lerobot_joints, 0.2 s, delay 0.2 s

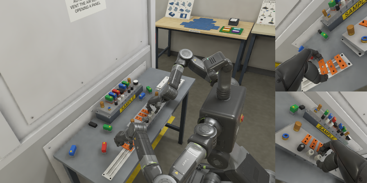R joints 116 13 -104 118 65 -85 110, 431 21 60, 3 -3 -100, 100 -4 3, 21, tips 15 31 123, 25 66 125, 7 67 125, -10 43 56, -22 42 51. L joints 89 85 -77 128 66 -68 47, 433 346 61, 0 0 -100, -100 0 0, 53, tips 15 -12 125, 24 -80 126, 7 -81 125, -11 -43 56, -22 -42 51. Torso joints 212. Base. Camera -56 893 970, 46 -66 -60, -84 -53 -6
{"right_j1.pos": 116.1, "right_j2.pos": 12.8, "right_j3.pos": -104.5, "right_j4.pos": 117.6, "right_j5.pos": 64.6, "right_j6.pos": -85.3, "right_j7.pos": 109.7, "right_grip.pos": 22, "right_thumb_x.pos": 15.0, "right_thumb_y.pos": 30.9, "right_thumb_z.pos": 123.2, "right_index_x.pos": 24.9, "right_index_y.pos": 66.5, "right_index_z.pos": 125.3, "right_middle_x.pos": 6.8, "right_middle_y.pos": 66.7, "right_middle_z.pos": 124.9, "right_ring_x.pos": -10.2, "right_ring_y.pos": 42.7, "right_ring_z.pos": 56.2, "right_little_x.pos": -21.9, "right_little_y.pos": 42.0, "right_little_z.pos": 50.9, "left_j1.pos": 89.3, "left_j2.pos": 85.0, "left_j3.pos": -77.3, "left_j4.pos": 127.7, "left_j5.pos": 66.1, "left_j6.pos": -68.1, "left_j7.pos": 47.1, "left_grip.pos": 56, "left_thumb_x.pos": 15.1, "left_thumb_y.pos": -12.3, "left_thumb_z.pos": 124.5, "left_index_x.pos": 23.5, "left_index_y.pos": -80.4, "left_index_z.pos": 125.6, "left_middle_x.pos": 6.6, "left_middle_y.pos": -80.9, "left_middle_z.pos": 125.0, "left_ring_x.pos": -10.5, "left_ring_y.pos": -42.6, "left_ring_z.pos": 56.0, "left_little_x.pos": -22.1, "left_little_y.pos": -41.7, "left_little_z.pos": 51.0, "t1.pos": 211.9, "forward.pos": 0.0, "left.pos": 0.0, "turn_left.pos": 0.0}

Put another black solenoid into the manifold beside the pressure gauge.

{"right_j1.pos": 119.7, "right_j2.pos": 20.0, "right_j3.pos": -102.0, "right_j4.pos": 121.4, "right_j5.pos": 68.2, "right_j6.pos": -85.7, "right_j7.pos": 105.1, "right_grip.pos": 32, "right_thumb_x.pos": 14.9, "right_thumb_y.pos": 23.6, "right_thumb_z.pos": 124.3, "right_index_x.pos": 23.6, "right_index_y.pos": 69.9, "right_index_z.pos": 125.4, "right_middle_x.pos": 6.6, "right_middle_y.pos": 70.3, "right_middle_z.pos": 124.9, "right_ring_x.pos": -10.2, "right_ring_y.pos": 41.4, "right_ring_z.pos": 60.5, "right_little_x.pos": -20.7, "right_little_y.pos": 39.6, "right_little_z.pos": 57.3, "left_j1.pos": 97.9, "left_j2.pos": 67.0, "left_j3.pos": -80.4, "left_j4.pos": 130.1, "left_j5.pos": 63.9, "left_j6.pos": -81.4, "left_j7.pos": 63.9, "left_grip.pos": 40, "left_thumb_x.pos": 16.0, "left_thumb_y.pos": -25.7, "left_thumb_z.pos": 123.3, "left_index_x.pos": 22.9, "left_index_y.pos": -73.6, "left_index_z.pos": 125.1, "left_middle_x.pos": 6.3, "left_middle_y.pos": -74.3, "left_middle_z.pos": 123.8, "left_ring_x.pos": -10.7, "left_ring_y.pos": -42.7, "left_ring_z.pos": 55.7, "left_little_x.pos": -21.7, "left_little_y.pos": -41.8, "left_little_z.pos": 51.1, "t1.pos": 212.8, "forward.pos": 0.1, "left.pos": 0.0, "turn_left.pos": 0.0}
